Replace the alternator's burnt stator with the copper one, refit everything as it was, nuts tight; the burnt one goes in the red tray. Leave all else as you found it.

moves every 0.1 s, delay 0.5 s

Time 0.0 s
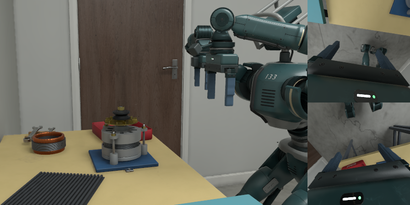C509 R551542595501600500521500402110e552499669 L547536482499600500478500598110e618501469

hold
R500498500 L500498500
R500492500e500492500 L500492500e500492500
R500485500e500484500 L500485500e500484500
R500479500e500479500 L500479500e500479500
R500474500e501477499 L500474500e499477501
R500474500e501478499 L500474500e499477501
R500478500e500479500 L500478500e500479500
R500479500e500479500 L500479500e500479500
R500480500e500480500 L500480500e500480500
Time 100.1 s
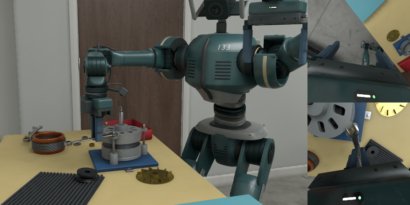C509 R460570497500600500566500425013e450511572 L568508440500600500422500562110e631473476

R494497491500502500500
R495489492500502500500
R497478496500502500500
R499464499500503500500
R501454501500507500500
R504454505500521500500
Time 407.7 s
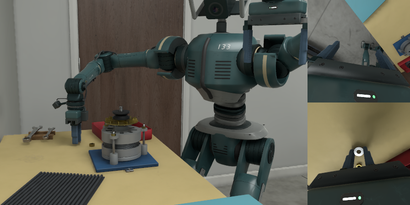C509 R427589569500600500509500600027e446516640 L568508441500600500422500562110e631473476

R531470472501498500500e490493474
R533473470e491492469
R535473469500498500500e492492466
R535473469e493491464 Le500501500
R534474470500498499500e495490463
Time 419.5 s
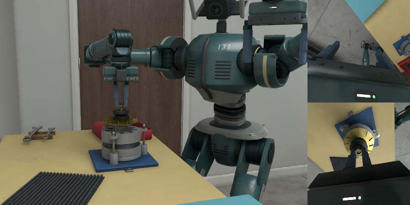C509 R474550526500600500599500516018e442509593 L568508441500600500422500562110e631473476

R500502500500553500500e500496501
R500502500500555500500
R500502500500555500500
R500502500499554500500
R500502500499554500500
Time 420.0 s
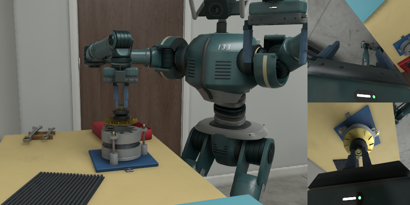C509 R475550526500600500599500485018e442509592 L568508441500600500422500562110e631473476

R500501500500555499500
R500501500500555499500e500496501
R500501500499555500500
R500501500499554500500
R500501500499553499500
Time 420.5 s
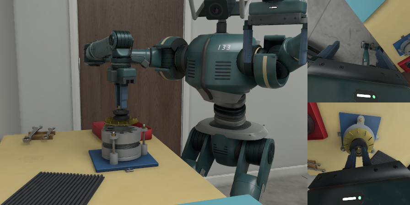C509 R475550526500600500531500405018e442508593 L568508441500600500422500562110e631473476

R500501500499554499500
R500501500499554500500e500497501
R500501500500555500500
R500501500499554500500
R500501501499554500500
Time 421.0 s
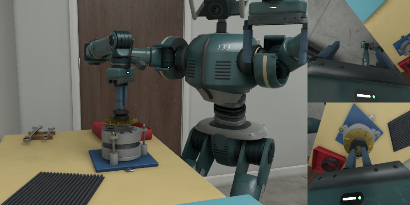C509 R475550526500600500444500417018e442506593 L568508441500600500422500562110e631473476

R500501501499554499500e500495503
R500501501500553499500
R500501501500553499500
R500501500500554499500
R500501500500555499500
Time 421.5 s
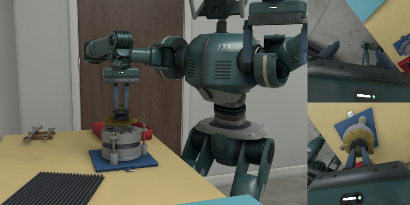C509 R475550526500600500400500503018e442505593 L568508441500600500422500562110e631473476

R500501500500555499500
R500500501500554499500e500495502
R500500500500554499500
R500500500500554500500
R500500500499554500500
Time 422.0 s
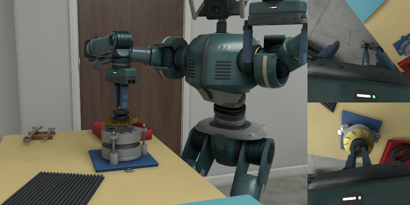C509 R474550526500600500448500586018e442503594 L568508441500600500422500562110e631473476

R500500500499550499500
R500500500499532500500
hold
hold
hold
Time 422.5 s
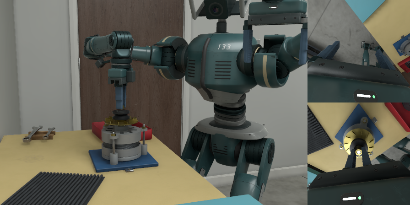C509 R474550526500600500544500590018e442501594 L568508441500600500422500562110e631473476

R500500500500500500510
R500500500500500500509
hold
hold
R500500500500488500500
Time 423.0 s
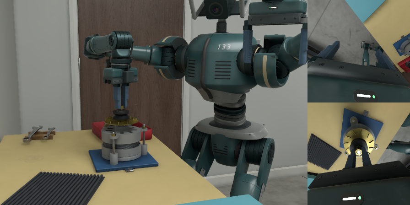C509 R474551526500600500568500574018e442501594 L568508441500600500422500562110e631473476

R500500500500467500500
R500500500500452500500e500501500
R500500500500446500500
R500500500500446500500
R500500500500446501500
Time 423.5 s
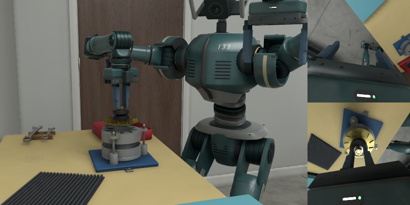C509 R474550526500600500563500578027e442501594 L568508441500600500422500562110e631473476

R499500500500446501500
R500500500500445500500e500501500
R500500500500446500500
R500500500500446500500
R500500500500446501500
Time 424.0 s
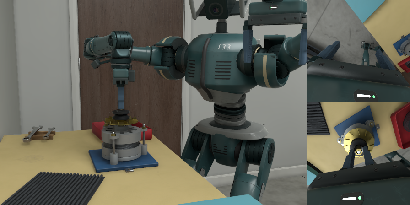C509 R474550526500600500473500596027e442503594 L568508441500600500422500562110e631473476

R500500500500446501500
R500500500500446500500
R500500500500446500500e500501500
R500500500500446500500
R500500500500446501500
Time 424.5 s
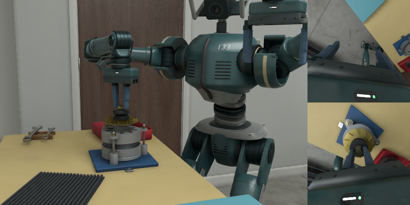C509 R474550526500600500404500528027e442504594 L568508441500600500422500562110e631473476

R500500500500445501500
R500500500501446500500
R500500500501446500500e500499500
R500500500500446500500
R500499500500446501500
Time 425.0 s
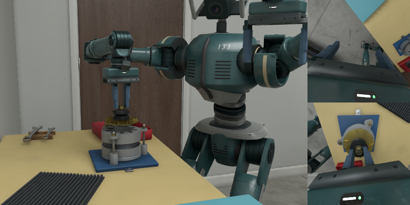C509 R474550526500600500425500434027e442506593 L568508441500600500422500562110e631473476

R500500500500445501500
R500500500500445500500
R500500500501446500500
R500500500500447500500
R500500500500446500500e500500500
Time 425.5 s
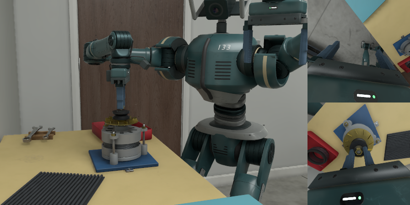C509 R474550526500600500515500401027e442507593 L568508441500600500422500562110e631473476

R500500501500458501500
R500500500500478501500
hold
hold
hold
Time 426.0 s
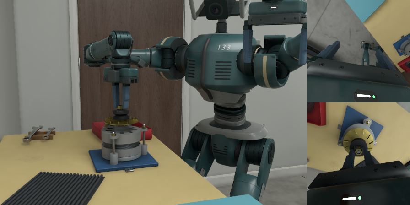C509 R474550526501600500592500460027e442508593 L568507441500600500422500562110e631473476

R500500500500501500473
hold
hold
hold
hold
hold
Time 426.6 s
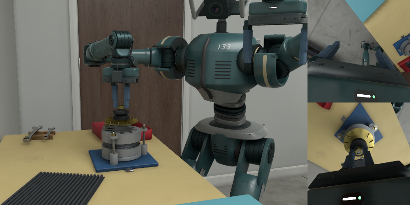C509 R474550526500600500598500478026e442508593 L568508441500600500422500562110e631473476

R500500500500512500500
R500500500500533500500
R500500500500549499500
R500500500500554499500
R500500500500554499500
R500500500499554500500e500494502
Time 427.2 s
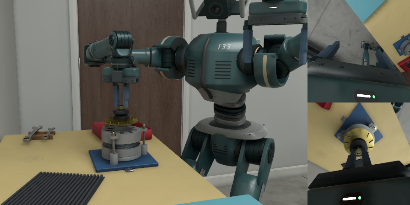C509 R475550526500600500596500472018e442508593 L568508441500600500422500562110e631473476

R500500500499555500500
R500500500499554499500
R500500500499554499500
R500500500499555499500
R500500500500555500500
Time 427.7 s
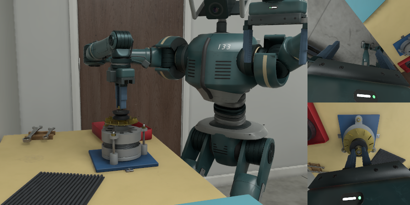C509 R475550526500600500532500405018e442507593 L568508441500600500422500562110e631473476

R500500500500554500500
R500500500499554500500e500495502
R500500500499554500500
R500500500499554499500
R500500500499554499500
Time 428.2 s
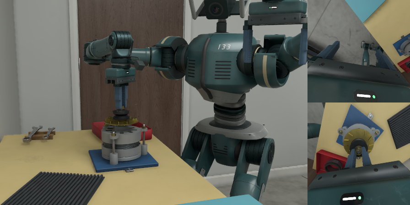C509 R475550526500600500436500423018e442506593 L568508441500600500422500562110e631473476

R500500500500554500500
R500500500500554500500
R500500500500555500500e500495501
R500500501500555499500
R500500500499555499500
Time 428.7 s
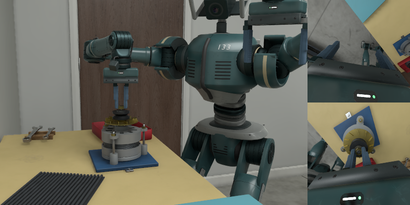C509 R475550526500600500402500522018e442505593 L568508441500600500422500562110e631473476

R500500500500555500500
R500500500500555500500e500496501
R500500500499554500500
R500500500499553500500
R500500500499554499500
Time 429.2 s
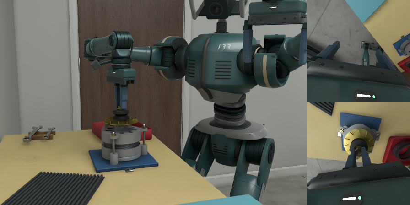C509 R474551526500600500457500590018e442503594 L568508440500600500422500562110e631473476

R500500500499542500500e500495502
R500500500500521500500
R500500500500506500500
hold
hold
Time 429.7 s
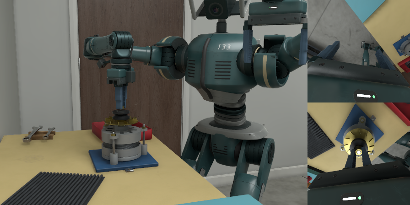C509 R474551526500600500554500584018e442502594 L568508441500600500422500562110e631473476

R500500500500500500510
R500500500500500500509
hold
hold
R500500500500488500500
R500500500500466500500
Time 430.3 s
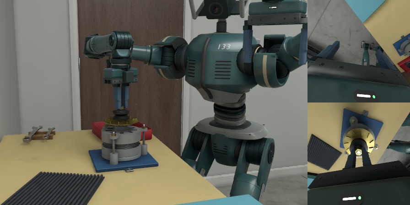C509 R474551526500600500568500573018e442500594 L568508441500600500422500562110e631473476

R500500500500451500500
R500500500500446500500
R500500500500446500500
R500500500500446501500
R500500500500446501500e500500500
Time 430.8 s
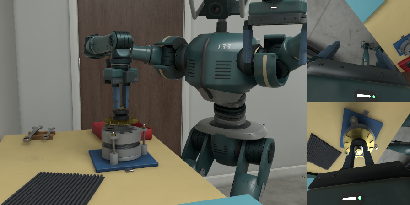C509 R474551526500600500558500581027e442501594 L568508441500600500422500562110e631473476

R500500500500445500500
R500500500500446500500
R500501500500446500500
R500500500500446501500
R500500500500445501500
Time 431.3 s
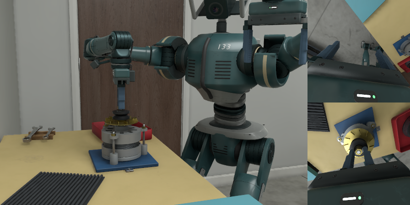C509 R474551526500600500464500593027e442503594 L568508441500600500422500562110e631473476

R500500500500446500500e500499501
R500500500500446500500
R500499500500446501500
R500500500501446501500
R500500500501445500500
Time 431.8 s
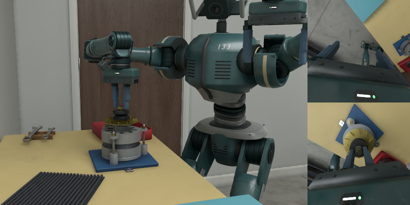C509 R474551526500600500402500519027e442505593 L568508441500600500422500562110e631473476

R500500500500445500500
R500500500500446500500
R500500500500446500500
R500500500500445500500e500501500
R500500500500445501500
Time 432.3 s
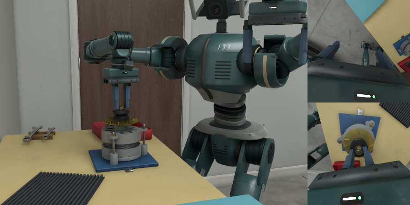C509 R475551526500600500431500427027e442506593 L568508441500600500422500562110e631473476

R500500500500446501500
R500501500500446500500
R500500500501445500500
R500500500500445501500e500500500
R500500500500458501500
